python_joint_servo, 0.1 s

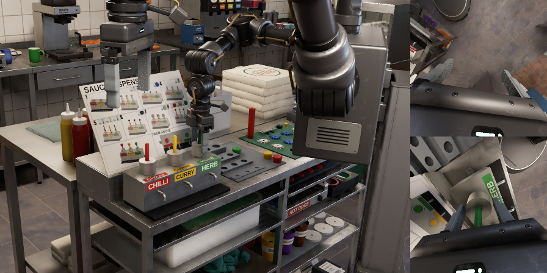R joints 95 32 -114 108 -68 -2 118, 486 -235 142, 0 0 -100, -72 69 0, 62. L joints -6 142 9 103 -75 50 117, 387 501 523, 0 0 -100, 0 100 0, 110. Torso joints 921. Base. Camera 23 1252 746, 27 -90 -34, -95 -30 3
right.servo_j([1.654, 0.558, -1.989, 1.882, -1.192, -0.043, 2.064])
right.gripper.move(0.062)
left.servo_j([-0.098, 2.477, 0.161, 1.789, -1.307, 0.871, 2.037])
left.gripper.move(0.110)
torso.move(0.921)
base.move(0.000, 0.000, 0.000)

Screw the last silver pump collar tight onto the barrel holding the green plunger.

right.servo_j([1.679, 0.550, -2.025, 1.888, -1.166, -0.031, 1.542])
left.servo_j([-0.098, 2.479, 0.160, 1.787, -1.308, 0.874, 2.035])
